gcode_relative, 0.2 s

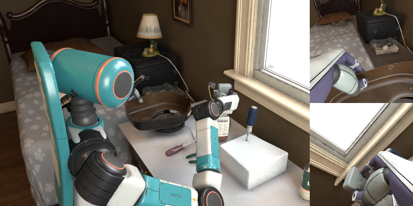R 669 161 975, 38 92 -9, 90 -39 -21, 19, tips 14 20 122, 15 76 123, 7 32 70, -8 29 64, -17 31 57. L 449 562 821, 54 4 -84, 8 -100 0, 1, tips 15 -41 121, 21 -58 122, 4 -55 123, -13 -55 119, -27 -56 107. Camera -25 -808 1556, 33 82 -46, 91 -41 -7

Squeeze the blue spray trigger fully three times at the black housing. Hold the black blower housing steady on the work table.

T1 G91 G1 X-20.6 Y3.0 Z-1.2 A1.2 B2.8 C7.4 S3.8
T2 G91 G1 X0.0 Y0.0 Z0.0 A0.0 B0.0 C0.0 S0.0
